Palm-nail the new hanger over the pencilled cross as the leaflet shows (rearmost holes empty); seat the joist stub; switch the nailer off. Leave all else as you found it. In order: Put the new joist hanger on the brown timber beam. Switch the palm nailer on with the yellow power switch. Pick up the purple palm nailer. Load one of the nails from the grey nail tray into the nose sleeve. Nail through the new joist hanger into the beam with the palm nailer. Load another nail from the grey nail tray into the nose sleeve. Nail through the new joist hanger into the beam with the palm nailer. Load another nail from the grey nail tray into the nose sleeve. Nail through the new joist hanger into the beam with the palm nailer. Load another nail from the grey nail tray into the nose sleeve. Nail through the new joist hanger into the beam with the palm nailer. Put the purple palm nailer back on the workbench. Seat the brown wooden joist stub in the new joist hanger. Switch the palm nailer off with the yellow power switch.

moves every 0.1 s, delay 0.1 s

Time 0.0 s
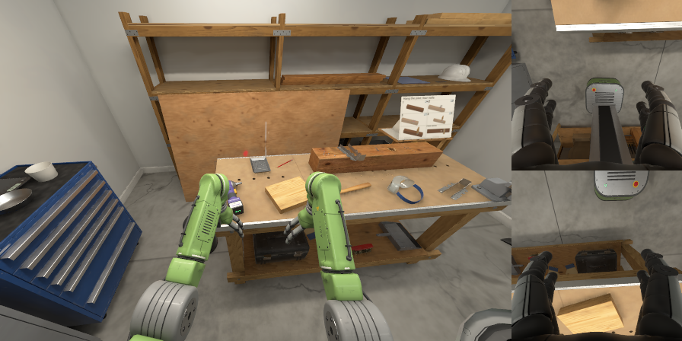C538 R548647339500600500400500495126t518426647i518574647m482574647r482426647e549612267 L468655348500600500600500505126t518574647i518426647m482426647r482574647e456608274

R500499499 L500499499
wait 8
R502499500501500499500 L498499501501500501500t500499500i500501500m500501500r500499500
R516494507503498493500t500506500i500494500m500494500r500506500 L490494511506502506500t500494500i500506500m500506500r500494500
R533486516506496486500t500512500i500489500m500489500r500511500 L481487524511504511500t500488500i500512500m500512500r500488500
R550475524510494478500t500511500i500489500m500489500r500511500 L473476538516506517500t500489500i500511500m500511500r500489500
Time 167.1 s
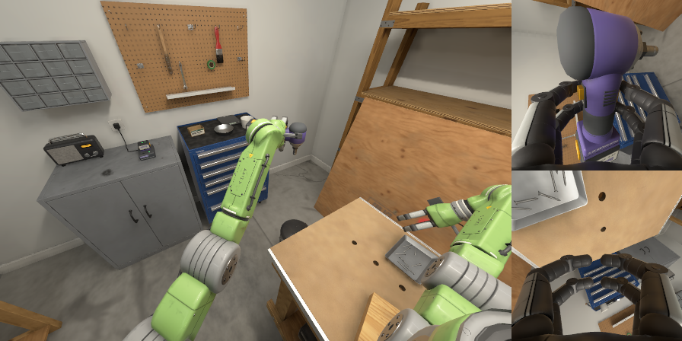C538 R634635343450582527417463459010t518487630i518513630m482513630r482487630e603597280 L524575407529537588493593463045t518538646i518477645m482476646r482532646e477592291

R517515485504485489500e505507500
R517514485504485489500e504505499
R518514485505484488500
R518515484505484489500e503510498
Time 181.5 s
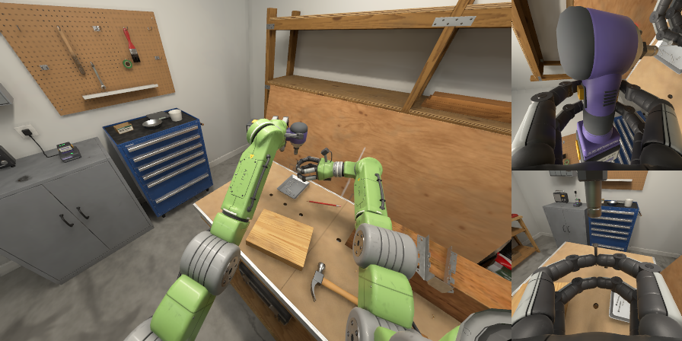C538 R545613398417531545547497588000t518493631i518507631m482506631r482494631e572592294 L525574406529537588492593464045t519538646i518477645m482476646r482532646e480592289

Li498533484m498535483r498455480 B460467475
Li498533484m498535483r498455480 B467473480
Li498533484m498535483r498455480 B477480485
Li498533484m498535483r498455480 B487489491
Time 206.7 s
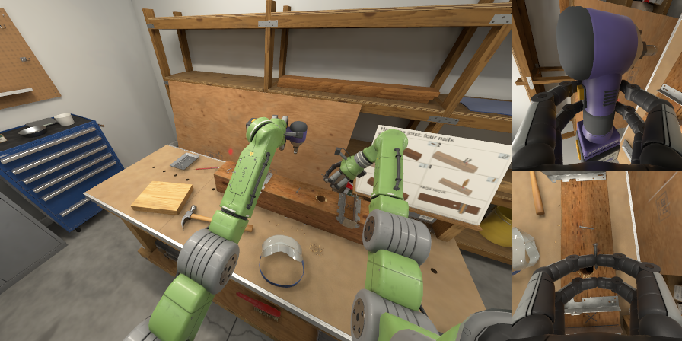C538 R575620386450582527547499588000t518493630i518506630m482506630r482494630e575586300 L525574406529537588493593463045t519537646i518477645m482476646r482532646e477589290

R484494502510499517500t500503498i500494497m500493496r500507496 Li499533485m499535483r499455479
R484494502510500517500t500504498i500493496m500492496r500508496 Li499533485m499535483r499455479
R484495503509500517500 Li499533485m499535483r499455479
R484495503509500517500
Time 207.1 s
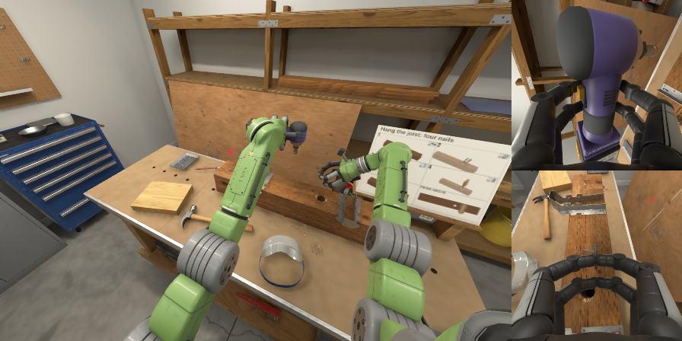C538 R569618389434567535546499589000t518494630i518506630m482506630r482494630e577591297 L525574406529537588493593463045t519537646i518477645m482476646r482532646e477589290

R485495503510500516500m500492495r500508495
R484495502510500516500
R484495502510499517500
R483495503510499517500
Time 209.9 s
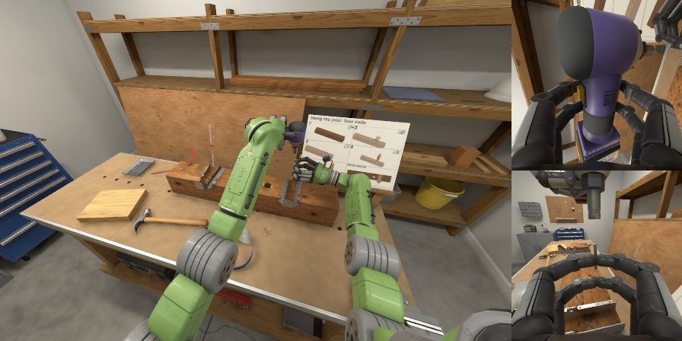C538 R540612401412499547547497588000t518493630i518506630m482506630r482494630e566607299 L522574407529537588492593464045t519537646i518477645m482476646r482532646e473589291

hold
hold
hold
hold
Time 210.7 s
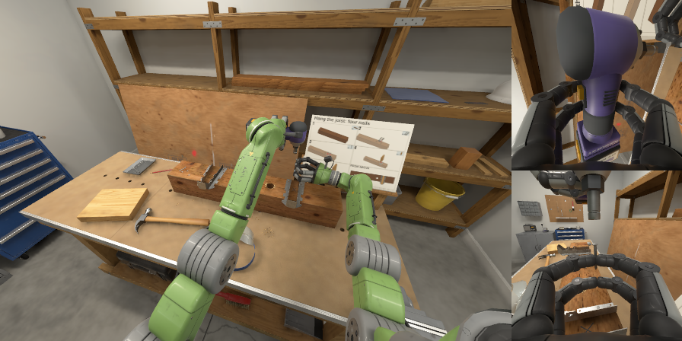C538 R542612400412499547547497588000t518493630i518506630m482506630r482494630e570607298 L524574407529537588493593463045t519537646i518477645m482476646r482532646e476589290

R498495497500499500500e500490506
R497494497
R496495497
R496493499500500500500
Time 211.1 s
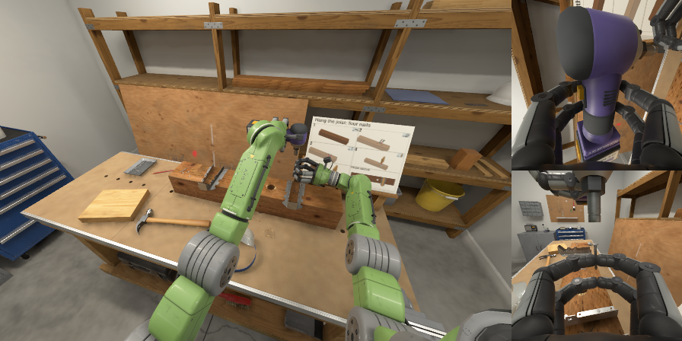C538 R542613400411499546546497589000t518494630i518506630m482506630r482494630e570606298 L525576406529537588493593464045t519537646i518477645m482476646r482532646e477590289

R496495498i500499500m500497499
R497495498r500503499
R499495497r500502499
Rt500500499
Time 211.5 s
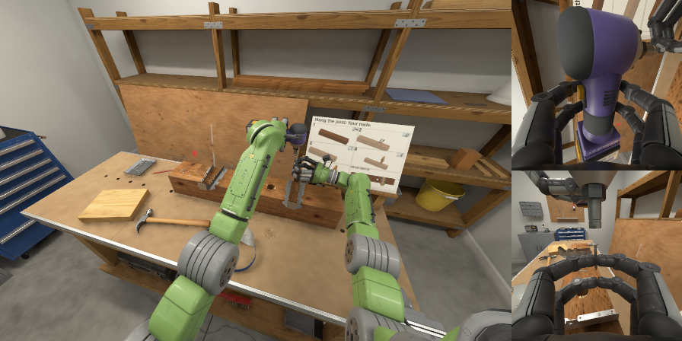C538 R541611401411500546546497589000t518494630i518506630m482506631r482494630e570606298 L525576406529537588493593463045t519537646i518477645m482476646r482532646e477590289

Rm500498499
hold
Rt500501500i500500501
hold
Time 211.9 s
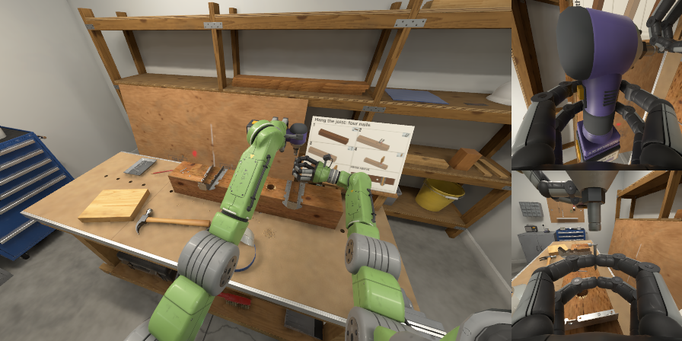C538 R541611401411499546546497589000t518493630i518506630m482506631r482494631e570606298 L525576406529537588492593463045t519537646i518477645m482476646r482532646e477590289

hold
hold
hold
R500498497m500497499
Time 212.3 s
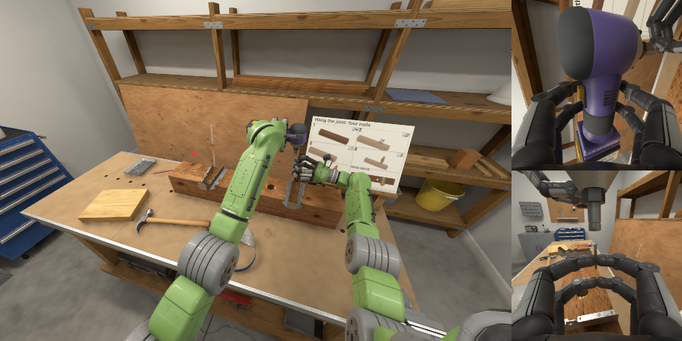C538 R541611401411499546546497589000t518493630i518506631m482506631r482494631e570606298 L525576406529537588493593463045t519537646i518477645m482476646r482532646e477590289

R501498496
hold
hold
hold
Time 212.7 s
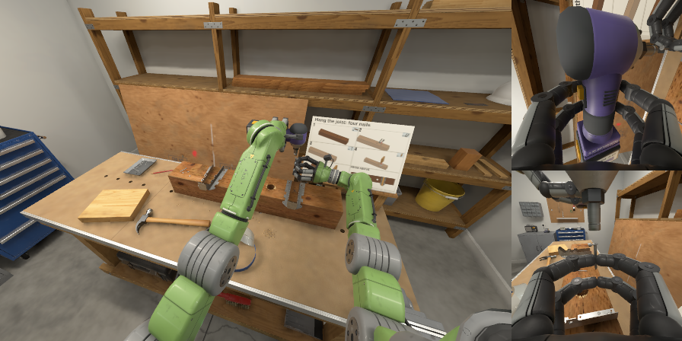C538 R541611401411499546546497589000t518493631i518506631m482506631r482493631e570606298 L525576406529537588493593463045t519537646i518477645m482476646r482532646e477590289

R497496498
R496495498
R496494498
R497494497
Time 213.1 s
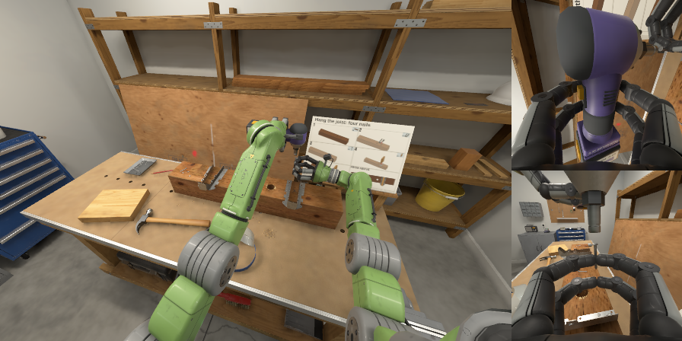C538 R541610401411499546546497589000t518493631i518506631m482506631r482493631e570605298 L525576406529537588493593463045t519537646i518477645m482476646r482532646e477590289

R498493497
R499493497
R499494497
R499495497
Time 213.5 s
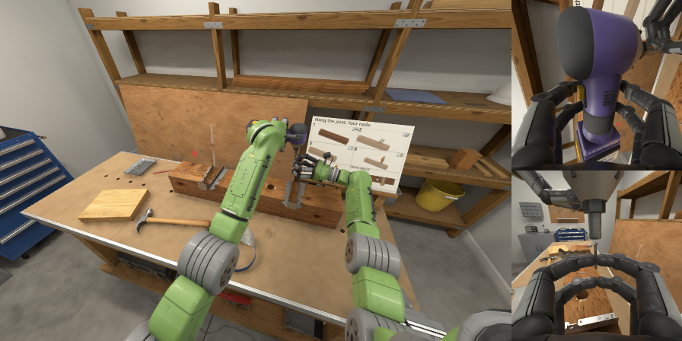C538 R540608401411499546546497589000t518493631i518506631m482506631r482493631e570605298 L525576406529537588493593463045t519537646i518477645m482476646r482532646e477590289

hold
hold
hold
R498497498
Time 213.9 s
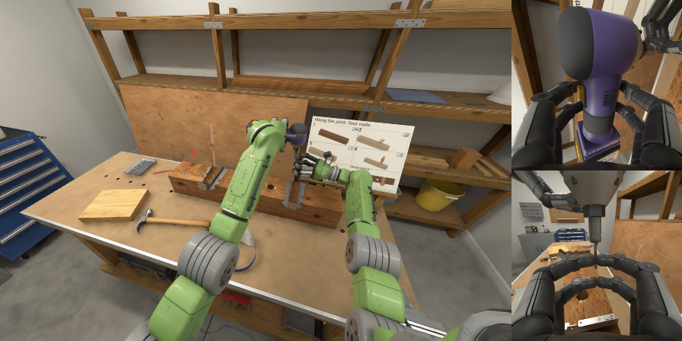C538 R541607401411499546546497589000t518493631i518506631m482506631r482493631e570605298 L525576406529537588493593463045t519537646i518477645m482476646r482532646e477590289

R497497498
hold
hold
R499497497
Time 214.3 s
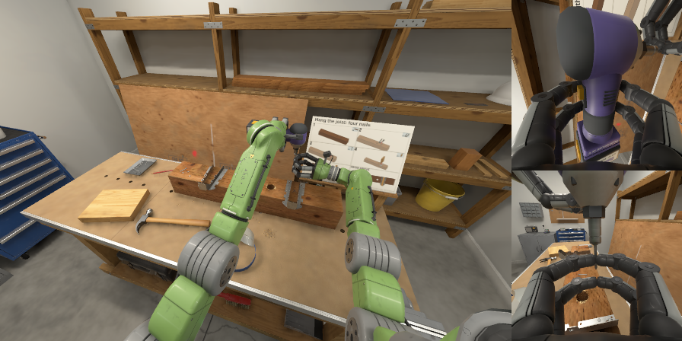C538 R540607401411499546546497589000t518493631i518506631m482506631r482493631e569605298 L525576406529537588493593463045t519537646i518477645m482476646r482532646e477590289

hold
hold
hold
hold
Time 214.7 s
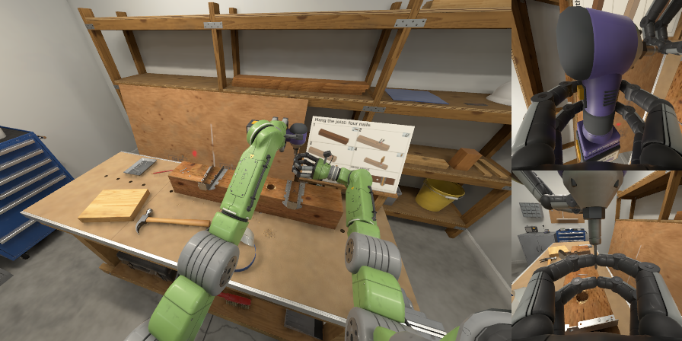C538 R540607401411499546546497589000t518493631i518506631m482506631r482493631e569605298 L525576406529537588493593463045t519537646i518477645m482476646r482532646e477590289

hold
R499497498
R499496498
R498496497
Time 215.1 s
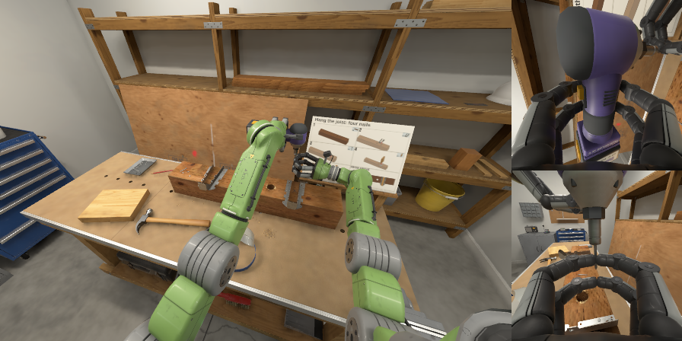C538 R540607401411499546546497589000t518493631i518506631m482506631r482493631e569604298 L525576406529537588493593463045t519537646i518477645m482476646r482532646e477590289

hold
R498497497
hold
R498497497
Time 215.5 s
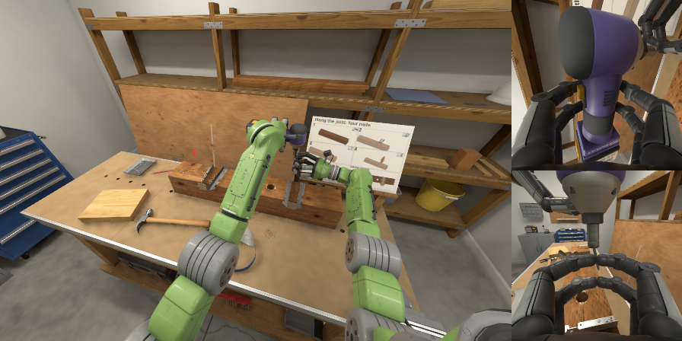C538 R540606401411499546546497589000t518493631i518507631m482506631r482493631e569604298 L525576406529537588492593463045t519538646i518477645m482476646r482532646e477590289

R498497497
hold
hold
hold
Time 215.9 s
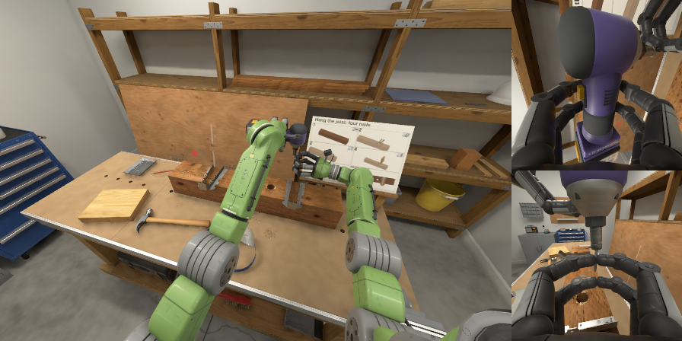C538 R540605401411499546546497589000t518493630i518507631m482506631r482493631e570604298 L525576406529537588492593464045t519538646i518477645m482476645r482532646e477590289

Ri500498499
hold
Ri500498499
R499498497i500499499
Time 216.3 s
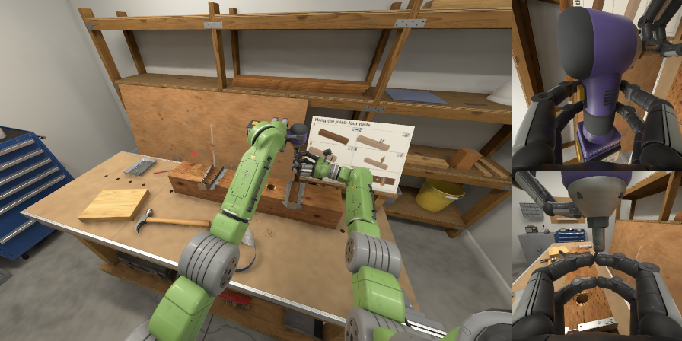C538 R540605401411499546546497589000t519490632i518506631m482506631r482493631e569604298 L525576406529536589493593464045t519538646i518477645m482476645r482532646e477591289

hold
hold
hold
Rt500503498m500498499
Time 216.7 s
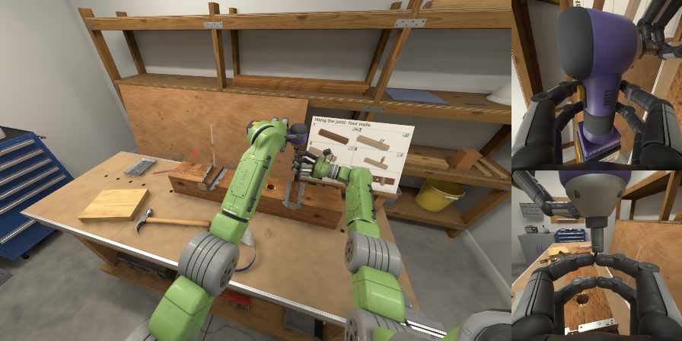C538 R540605401411499546546497589000t519490632i518506631m482506631r482493631e569604298 L525576406529537588493593464045t519538646i518477645m482476645r482532646e477590289

R500499497t500501499m500499500r500501500
Rt500499500i500501500m500501500r500499500
Rt500499500
Rt500499499i500502500m500502499r500498499
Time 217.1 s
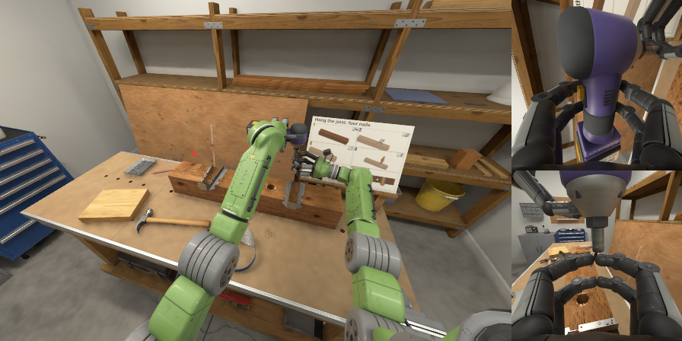C538 R540605401411499546546497589000t519490633i518506631m482506631r482493631e569604298 L525576406529537588493593464045t519538646i518477645m482476645r482532646e477590289

Rt500498499i500503500m500503500r500497500
Rt500496499i500506500m500505500r500495500
Rt500495499i500507500m500507500r500494500
Rt500498498i500506500
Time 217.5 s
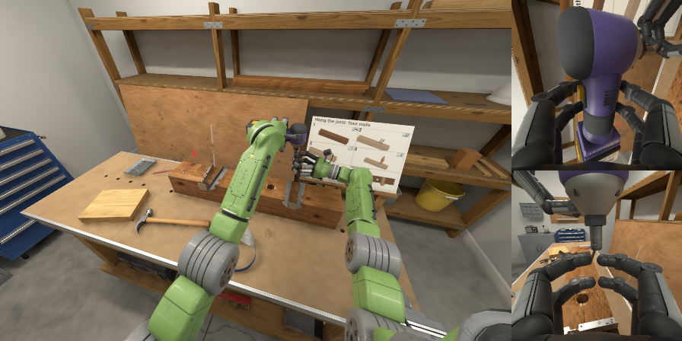C538 R540605401411499546546497589006t519487633i518508630m482509631r482490631e569604298 L525576406529537588493593464045t519538646i518477645m482476645r482532646e477590289

hold
Rt500502499m500501500
hold
hold
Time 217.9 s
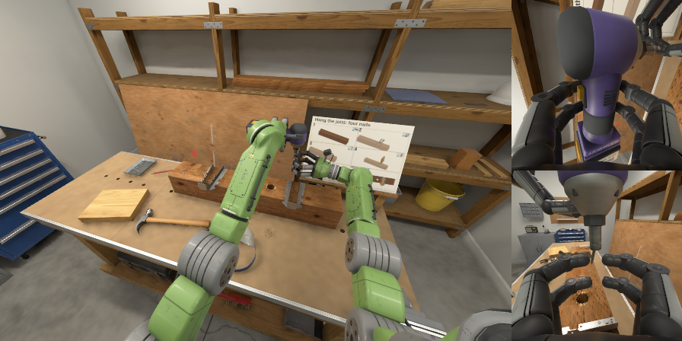C538 R540605401411499546546497589015t519484631i518515631m482515631r482485631e569604298 L525576406529537588493593463045t519538646i518477645m482476645r482532646e477590289

hold
hold
R497498497
hold
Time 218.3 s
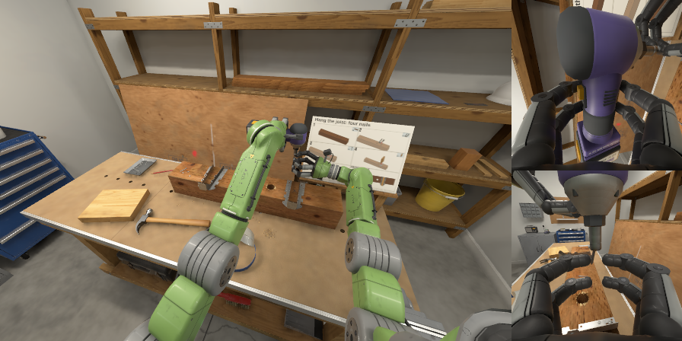C538 R540605401411499546546497589014t519485631i518515631m482515631r482485631e569604298 L525576406529537588493593463045t519538646i518477645m482476645r482532646e477590289

hold
R499498498
hold
Rt500498500i500501500m500501500r500498500
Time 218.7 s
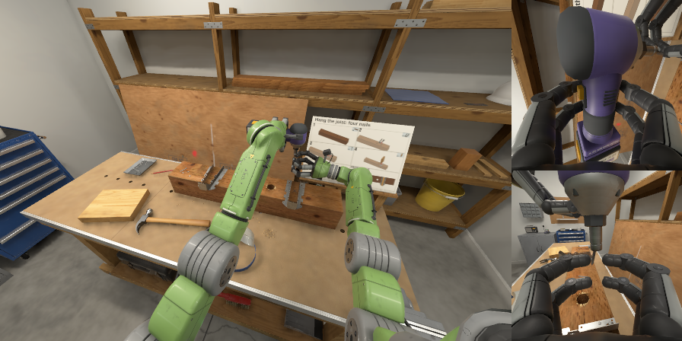C538 R540605401411499546546497589014t519485631i518515631m482515631r482485631e569604298 L525576406529537588493593463045t519538646i518477645m482476645r482532646e477590289

R502499496t500493500i500507500m500507500r500493500
R505499494t500488500i500512500m500512500r500488500
R508498492t500485501i500516501m500516501r500484501
R510497492t500486507i500518509m500518509r500482509
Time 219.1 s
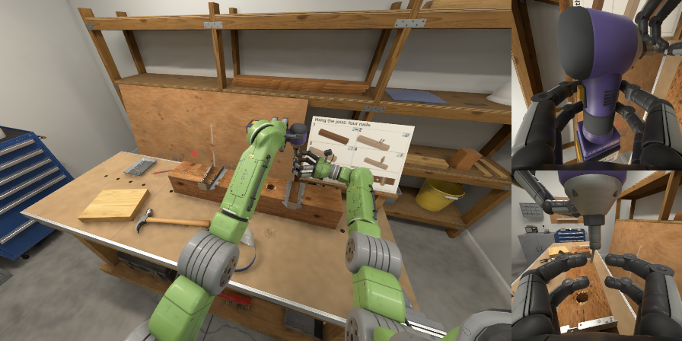C538 R541605401411499546546497589027t519478631i518521631m482521631r482479631e570604298 L525576406529537588493593463045t519538646i518477645m482476645r482532646e477590289

R511497491t500485514i500515514m500515514r500485514
R511496491t500483513i500517512m500517512r500483512
R512495491i500511507m500511507r500489507 L500499496
R513494490 L503504495
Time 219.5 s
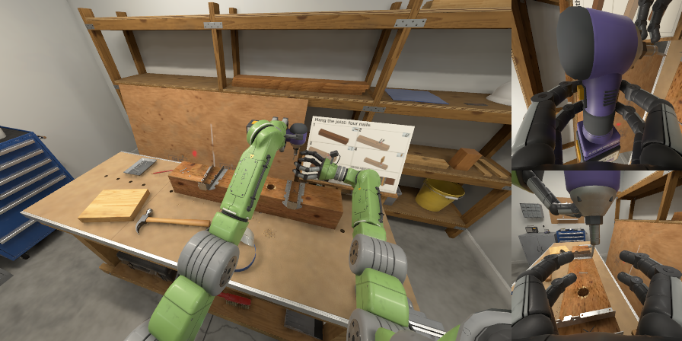C538 R546605398411499546546497589070t519457644i518543644m482543644r482457644e572604297 L525576406529537588493593463045t519538646i518477645m482476645r482532646e477590289

R515493489 L506509495501500499500
R515493489 L507511495
R515493490 L508513494501499499500
R514493491 L508514495501499499500
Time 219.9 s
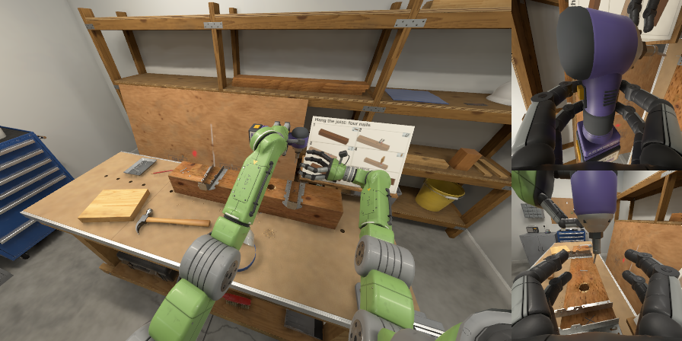C538 R553603395411499546546497589082t519451646i518549646m482549647r482451647e575604295 L527581406529536588493593464045t519538646i518477645m482476645r482532646e477593288

R512493492501499499500 L507514495501499498500
R511494494501499498500 L507515495
R509495495501499498500 L507513495501500499500
R509496495501499498500 L507514495501500499500
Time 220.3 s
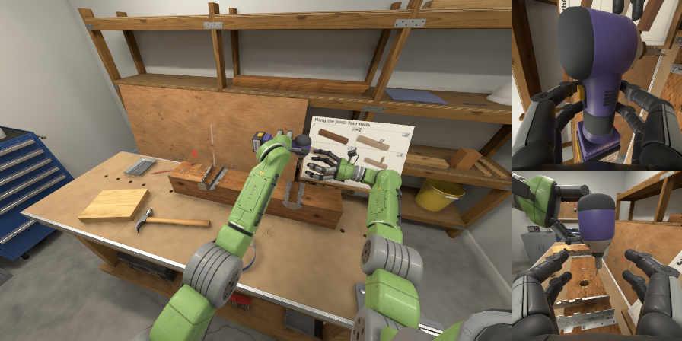C538 R558601393411500546546496589082t519451646i518549646m482549647r482451647e578602295 L531588405529535589495594465045t519538646i518477645m482476645r482532646e478598286

R509495495501499498500 L507514495501499499500
R508496495501499497500 L507513494501499499500
R508496495e507498505 L508513494501500499500e502502500
R507496496501499498500 L508514495501500498500
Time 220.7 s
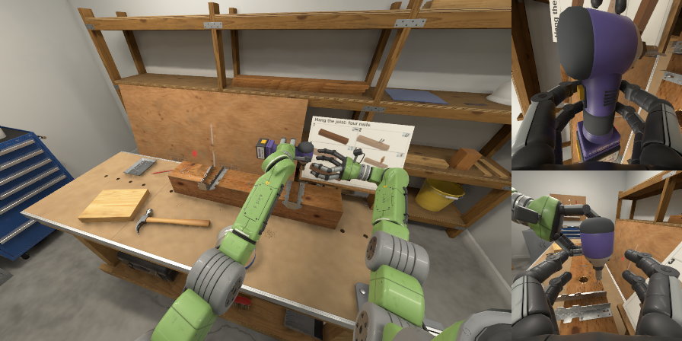C538 R563600392410502544544494589082t519451646i518549646m482549647r482451647e580600296 L535596404528533590497594466045t519538646i518477645m482476645r482532646e479602285

R505495498501499497500 L507513495t499470491m501534484
R502496499501499497500 L507514495501499499500
R498497500 L506511495
R494498500 L504507495501500499500
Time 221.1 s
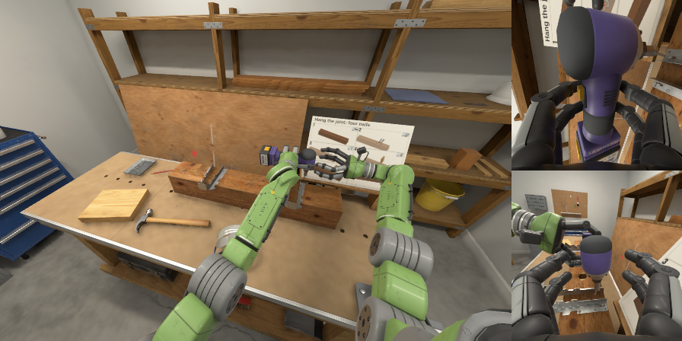C538 R566599392410505543543491590082t519451646i518549646m482549647r482451647e582598298 L539604404528532591499595467045t518538646i518477645m482476645r482532646e480604283

R493497500 L501501496
R494498499
hold
R498498497500500499500
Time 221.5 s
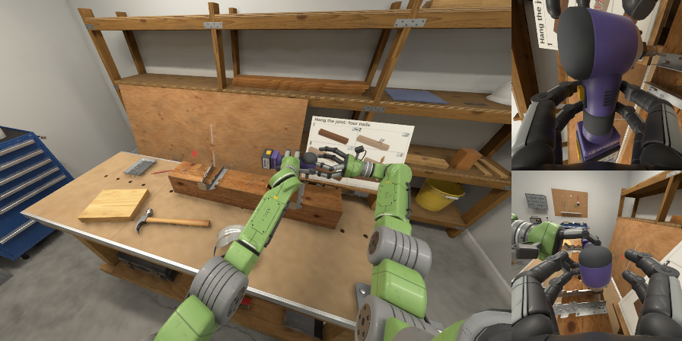C538 R564599393410505543542491590082t519451646i518549646m482549647r482451647e582598298 L540607403529531591500595468045t518538646i518477645m482476645r482532646e481606282

hold
hold
hold
hold
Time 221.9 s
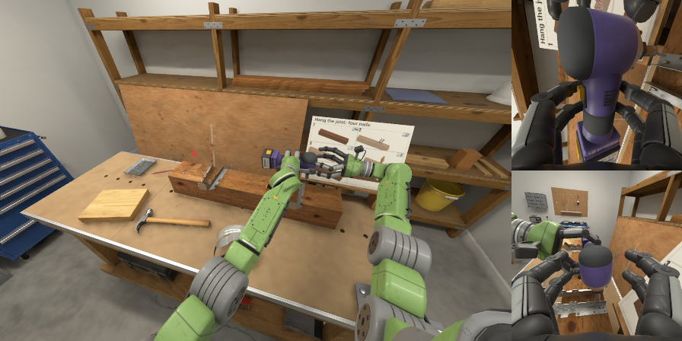C538 R564599393410506543542491590082t519451646i518549646m482549647r482451647e581598298 L540607403529531591500595468045t518538646i518477645m482476645r482532646e481606283

hold
hold
L497495498
hold
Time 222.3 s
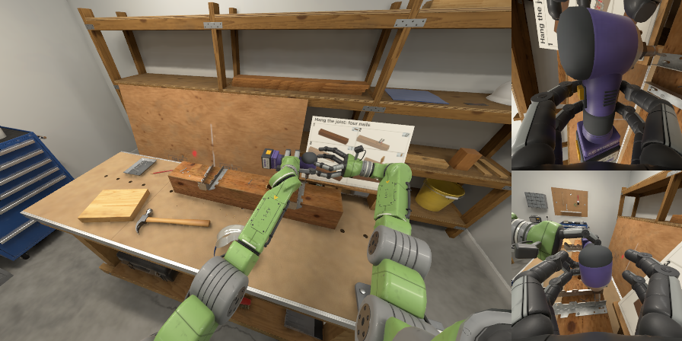C538 R564599393410506543542491590082t519451646i518549646m482549647r482451647e582598298 L540607403529531591500595468045t518538646i518477645m482476645r482532646e481606283

hold
hold
R498497496501500500500t500501500i500499500 L498497497
R497498496t500503500i500496500m500497500r500503500 L498499497500499499500
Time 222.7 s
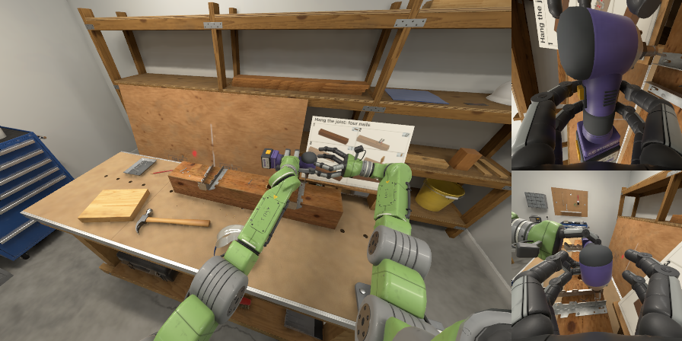C538 R564599393410506543542491590082t519451646i518549646m482549647r482451647e582598298 L540607403529531591500595468045t518538646i518477645m482476645r482532646e481606283

R497503497501500499500i500497500m500498500r500502500 L498504497
R498508498i500497500m500497500r500503500 L498507497
R498510498t500501500i500498500r500503500 L498508498
R498508497t500499500r500502500 L498506498
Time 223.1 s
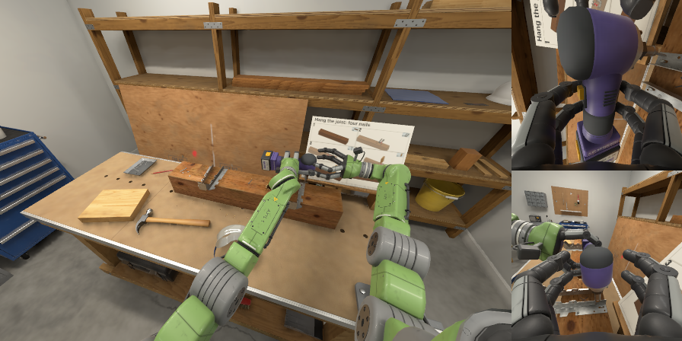C538 R564601393410506543542490590076t519454646i518546646m482547647r482453647e581599298 L540610404528531591501595468045t518538646i518477645m482476645r482532646e481607282

R498506497t499500500i500501500r500501500 L498502497
R499502497i500501500r500499500 L498500496
hold
R498498497 L499496497
